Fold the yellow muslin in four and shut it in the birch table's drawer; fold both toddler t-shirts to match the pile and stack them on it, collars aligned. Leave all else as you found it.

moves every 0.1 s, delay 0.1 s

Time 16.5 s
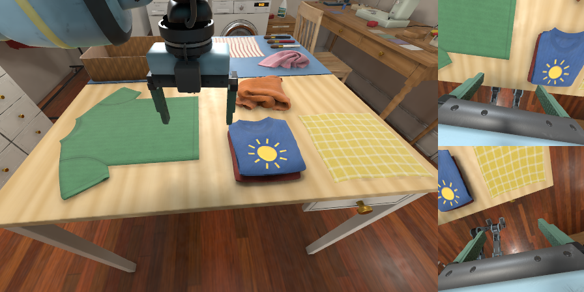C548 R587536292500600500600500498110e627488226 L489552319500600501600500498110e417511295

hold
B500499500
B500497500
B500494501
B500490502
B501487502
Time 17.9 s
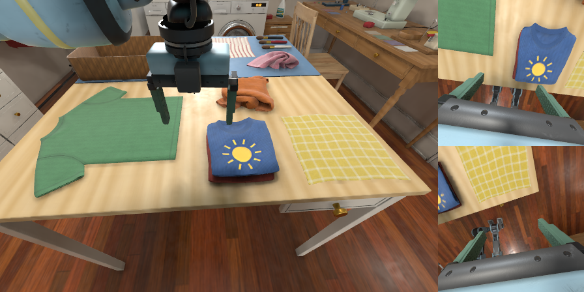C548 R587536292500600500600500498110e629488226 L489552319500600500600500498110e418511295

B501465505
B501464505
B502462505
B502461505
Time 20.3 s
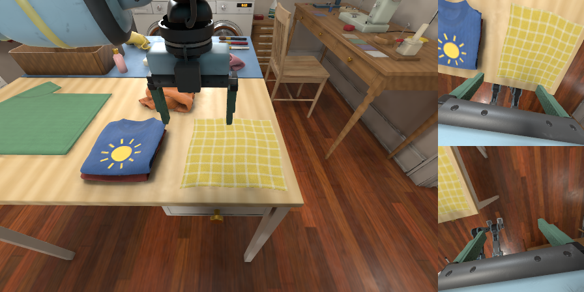C548 R586536292500600500600500498110e627488226 L489552319500600501600500498110e417511295

hold
hold
hold
hold
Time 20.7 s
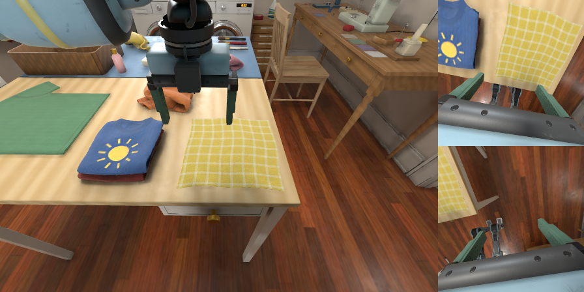C548 R587536292500600500600500498110e627488226 L489552319500600501600500498110e417511295

R502500500
R505499500501501501500
R508499500501502502500
R510499500502503502500e505505493
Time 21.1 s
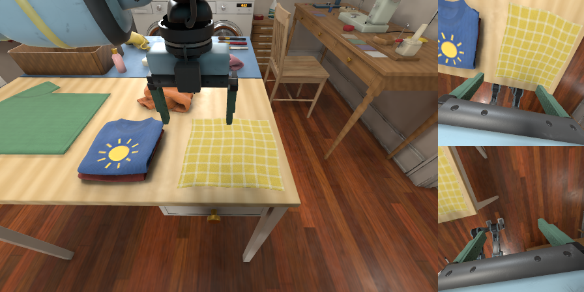C548 R588535292499600501600501497110e629489225 L489552319500600500600500498110e417511295

R513499501502503502500e505505490
R515498500503503503500e507509489
R517499500503503504500e509512489
R519499500503504504500e510514488
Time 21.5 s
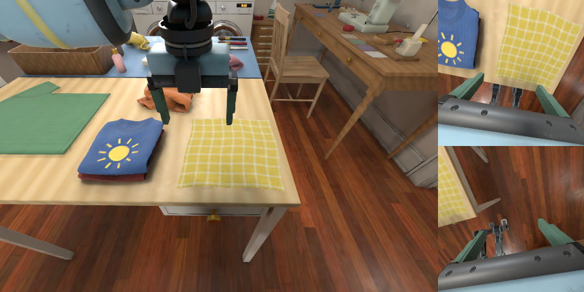C548 R593535292496600504600505493110e631492222 L489552319500600500600500498110e417511295

R520501500503504505500e510516488
R521502499503504505500e511519488
R522504500503504506500e511521488
R522506500503504506500e511523489
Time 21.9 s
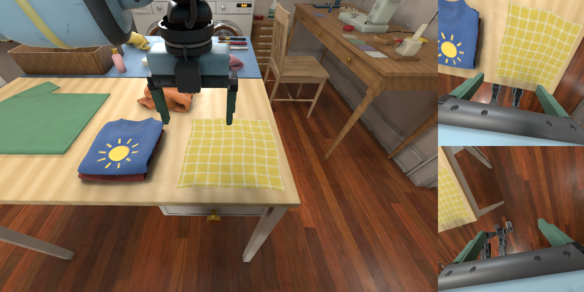C548 R601535292488599510598513488110e635499217 L489552319500600500600500498110e417511295

R521508501503503507500e511526491
R519510502503502507500e511528493
R517513504503502508500e510530496
R515515505503501508500e509531499
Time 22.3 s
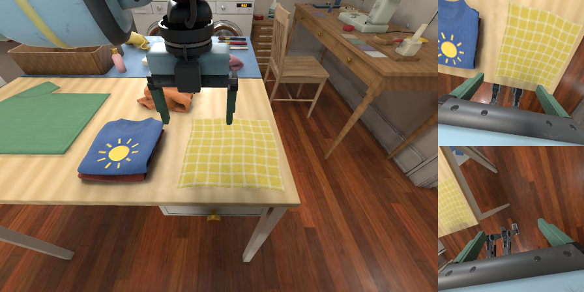C548 R611539292477596516595525484110e641514213 L489552319500600501600500498110e417511295

R511517507503499508500e508532503
R507517510503498507500e507533508
R503519513502497507500e505532513
R499519516502496507500e504530517
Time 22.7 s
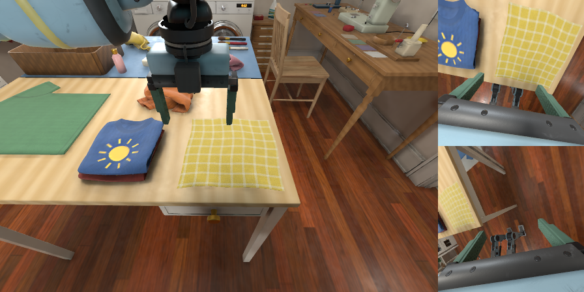C548 R616546296465592520592537487110e644528216 L489552319500600501600500498110e417511295

R494518518502495506500
R489516521502493505500e499527525 Le500499499
R485516523502492504500e498523529
R481512525502491503500e495519532
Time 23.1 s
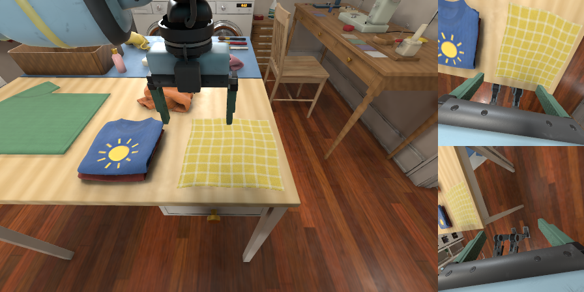C548 R614553303456588519589545494110e644537223 L489552319500600501600500498110e417511295

R477510526502490501500e493515534
R473507527502489500500e491508536
R470504527502489499500e489505537
R467502527501489498500e486501539
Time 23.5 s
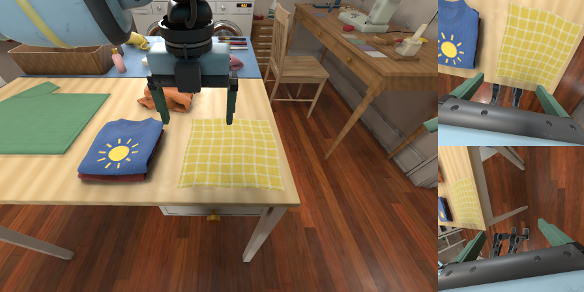C548 R604557314452586514588547509110e641543238 L489552319500600500600500498110e417511295

R463502528500490496500e483496541
R459501529499492495500e479493543
R456502529498494494500e476488543
R454504527496496494500e473487541
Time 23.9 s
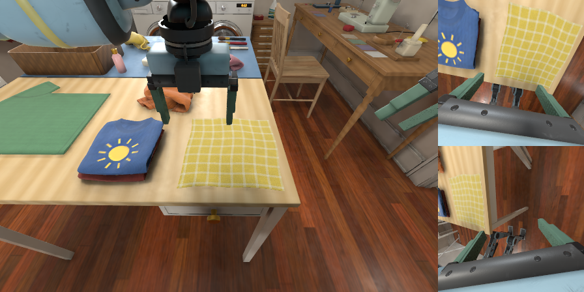C548 R586558328455589506588542523110e631541261 L489552319500600500600500498110e417511295

R455505524495500493500e470485540
R457506521495502492500e470485534
R459507519495503492500e469483531
R462507516496505492500e469482528
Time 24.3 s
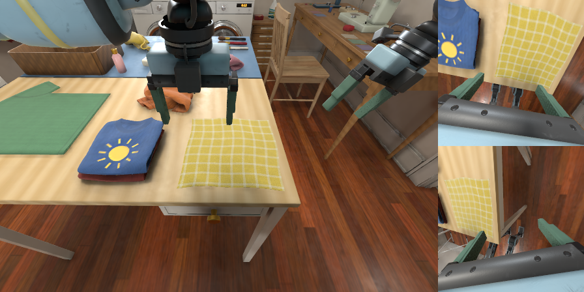C548 R569561337464593499591535521110e621536273 L489552319500600500600500498110e417511295

R465507514496506491500e469483524
R470505512498506491500e471483520
R474505511499506491500e473484516
R477504510500506491500e473484515
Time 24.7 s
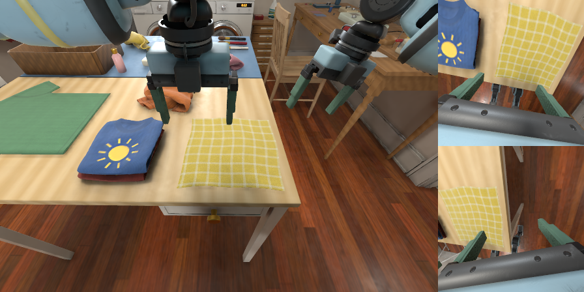C548 R554563344476597495596524512110e608528284 L489552319500600500600500498110e417511295

R479503509500505491500e474486513
R482501508501505492500e476487510
R486501507502505493500e479488507 Le500500500
R489501506502504493500e483490505
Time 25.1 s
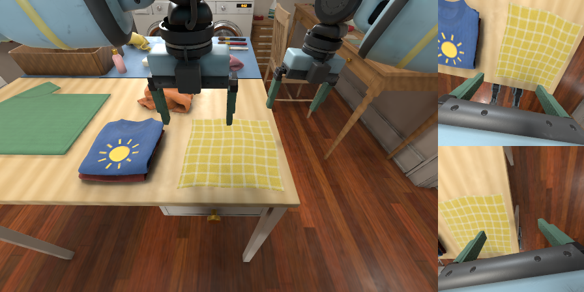C548 R545565348489599496599511503110e597523289 L489552319500600501600500498110e417511295

R491500505501503494500e483491505
R492498505502503495500e487493503
R495500503502503496500e491494502
R497499502
